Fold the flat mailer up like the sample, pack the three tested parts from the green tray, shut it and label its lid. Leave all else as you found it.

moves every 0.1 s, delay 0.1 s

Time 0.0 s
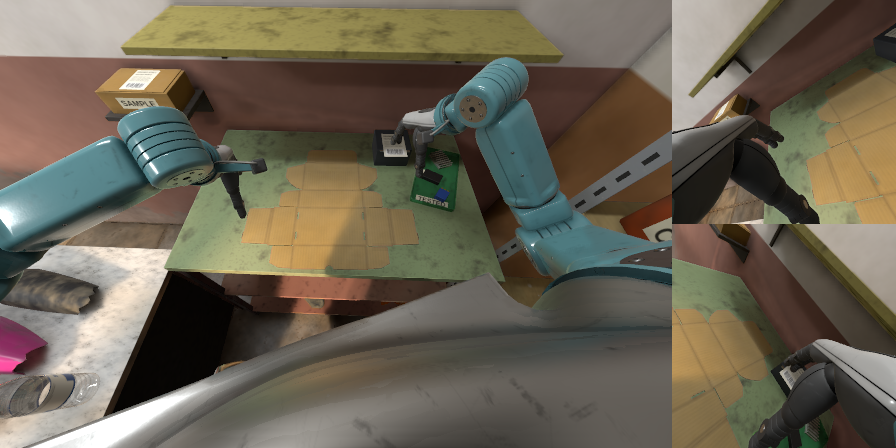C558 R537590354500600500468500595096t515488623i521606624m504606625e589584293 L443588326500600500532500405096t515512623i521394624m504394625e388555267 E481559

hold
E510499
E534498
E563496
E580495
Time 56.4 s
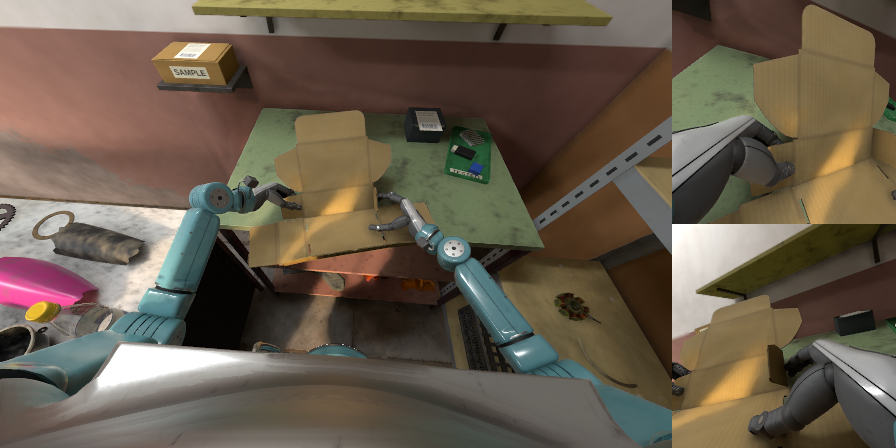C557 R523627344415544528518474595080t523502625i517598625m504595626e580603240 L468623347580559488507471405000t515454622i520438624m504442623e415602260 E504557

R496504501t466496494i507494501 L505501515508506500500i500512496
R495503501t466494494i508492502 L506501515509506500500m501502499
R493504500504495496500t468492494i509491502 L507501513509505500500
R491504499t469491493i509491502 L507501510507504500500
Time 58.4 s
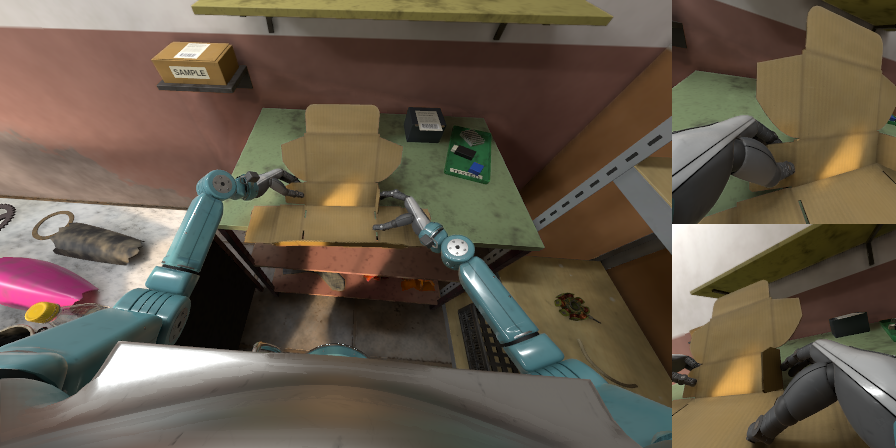C557 R526626344415544529519474595084t522494623i524592626m504595626e582602239 L468622358578561488495488401000t515454622i520440624m505442624e416599269 E504557

R493496496t478495495i507491500
R494491496t479494495i507492500
R501488496t481494495i506493500e510495501
R515487496t482494496e516492499
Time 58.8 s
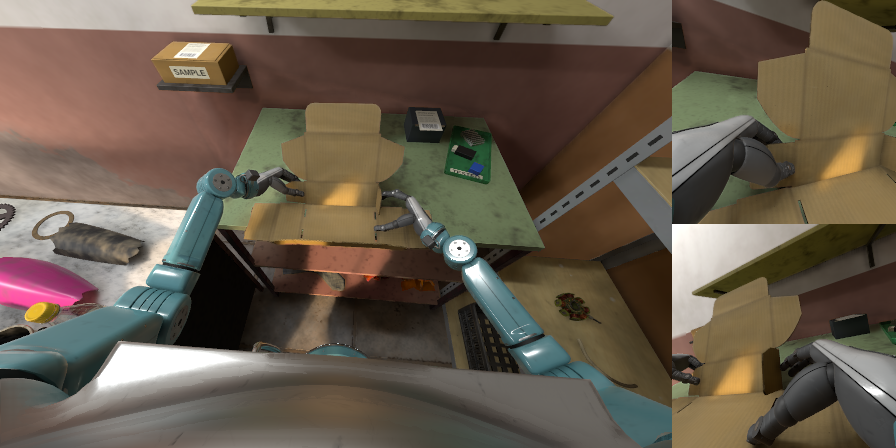C557 R526624343415545529519474595085t521494623i524592626m504595626e584601239 L469622358578561488494488401000t515454622i521440624m505442623e416599269 E504557

R525487496502493495500t486496497i506497501
R527489494499492492500t502503501i498504500
R522492493497490490500t508509504i493508500
R516495492495488488500t508509504i492508499
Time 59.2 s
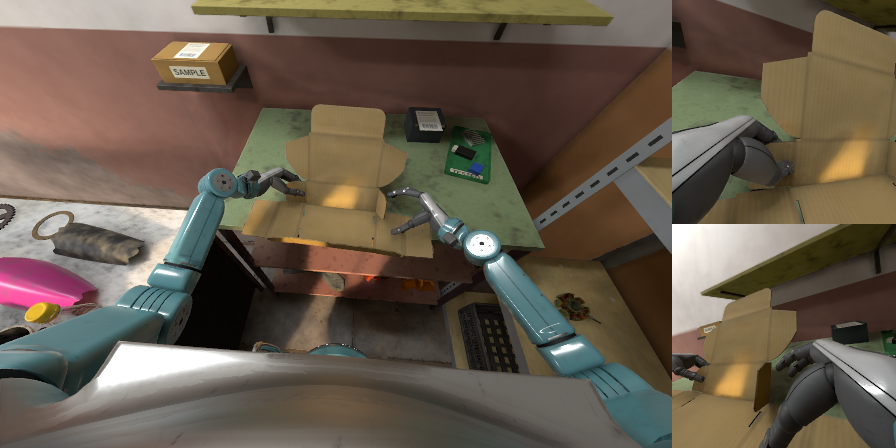C557 R536620340417552521507474596086t507490621i528588626m504595626e596594239 L469622358578561488495488401000t515452622i521438624m505441624e416599269 E504557

R513497491494488487500t505507503
R512497491493488487500t503503501
R511497492494488487500
R508497493495488487500t501501500 Lt502483492i500513495m500506497
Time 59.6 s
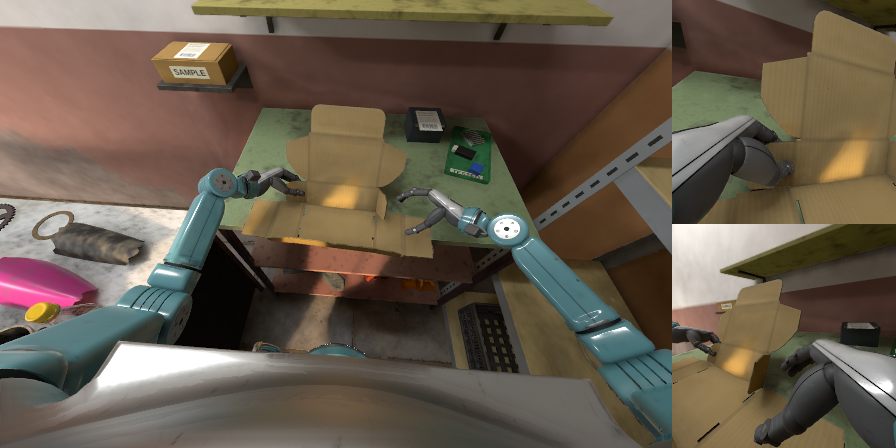C557 R541619336425566504489482598082t514498624i522594626m504595626e603588243 L469622358578561488495488401000t515452622i521438624m505441624e416599269 E504557

R504498494497487488500
R500498495499486489500
R497498496501485489500
R496498496502485489500
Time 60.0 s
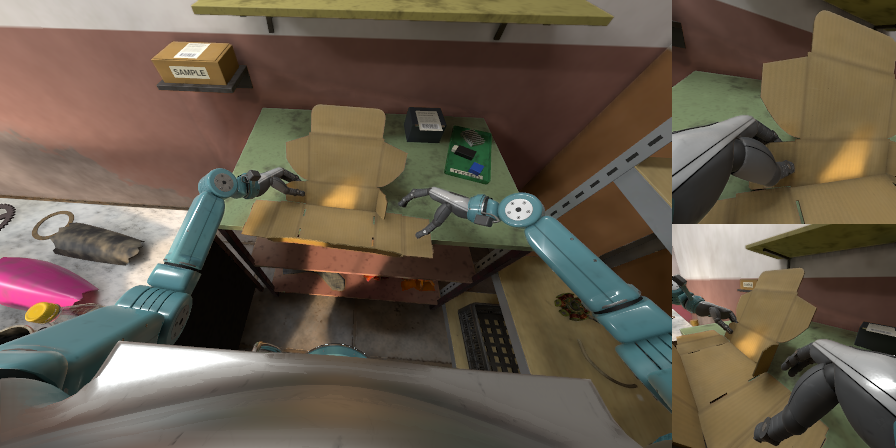C557 R544618332441579486465490593081t515499624i522595626m504595626e607582251 L469622358578561488495488401000t515452622i521438624m504441623e416599269 E504557

R495498497503484490500
R495499497503484490500
R494499496502485490500
R494499496502485490500
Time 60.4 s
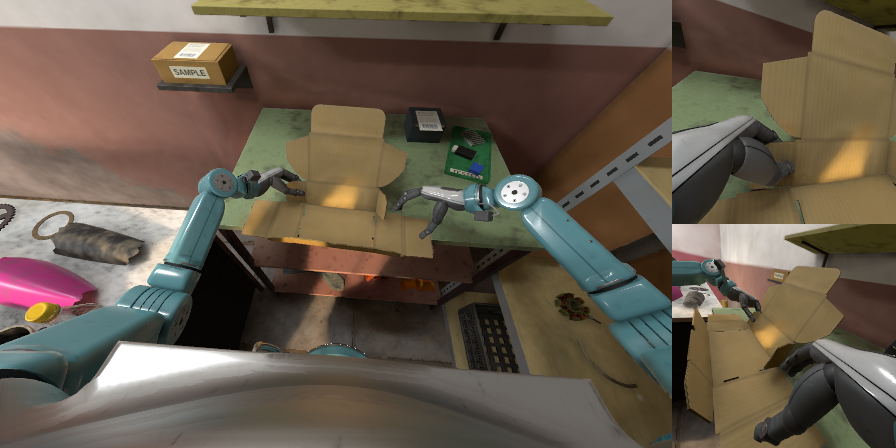C557 R543618331456587478446493584081t515499624i522595625m504595626e606580256 L469622358578561488495488401000t515452622i521438624m504441623e416599269 E504557

R493499497503485490500
R490500498505485491500
R486501499507485492500
R484502500508485493500
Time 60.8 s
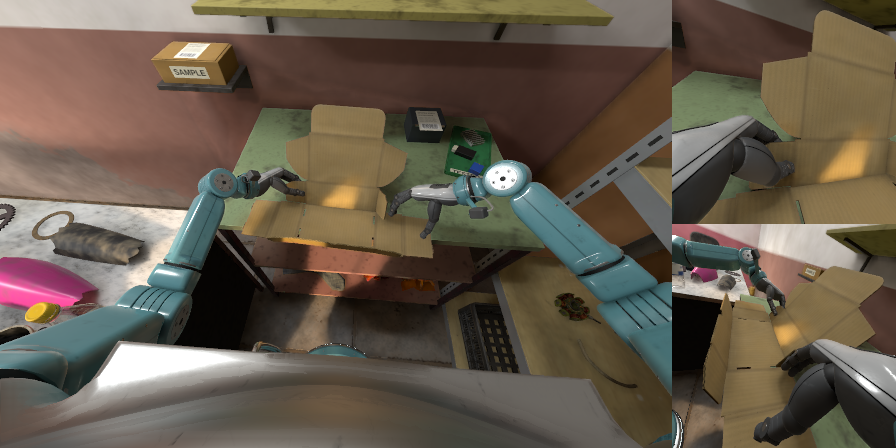C557 R540618329474593475428499569081t515499624i522595625m504595626e603578262 L469622358578561488495488401000t515452622i521438624m504441623e416599269 E504557

R482502500509485494500
R482502500509485494500 Lt501484492
R480503501509485494500
R477504505509485494500
